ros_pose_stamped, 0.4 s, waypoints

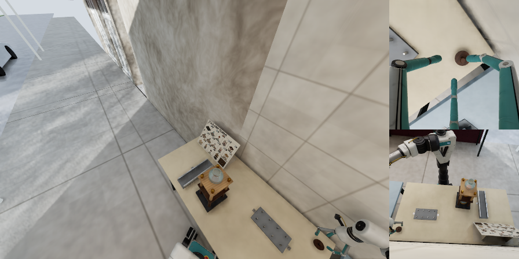R 515 -603 127, 0 0 -100, -9 -100 0, 62, tips 0 -38 200, 32 18 199, -32 19 199. Base. Camera 58 28 1150, 61 36 -71, 50 -87 -1
pose: {position: {x: 0.5145, y: -0.6026, z: 0.1267}, orientation: {x: 0.999, y: -0.044, z: 0.000, w: 0.000}}
gripper: {position: 0.0620}
thumb: {thumb_x: 0.0000, thumb_y: -0.0376, thumb_z: 0.1997}
index: {index_x: 0.0322, index_y: 0.0185, index_z: 0.1989}
middle: {middle_x: -0.0324, middle_y: 0.0187, middle_z: 0.1993}
base: {forward: 0.0000, left: 0.0000, turn_left: 0.000}

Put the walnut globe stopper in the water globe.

pose: {position: {x: 0.5120, y: -0.6400, z: 0.0621}, orientation: {x: 0.999, y: -0.040, z: -0.001, w: 0.000}}
gripper: {position: 0.0617}
index: {index_x: 0.0324, index_y: 0.0187, index_z: 0.1990}
middle: {middle_x: -0.0323, middle_y: 0.0187, middle_z: 0.1994}
base: {forward: 0.0000, left: -0.0003, turn_left: 0.000}
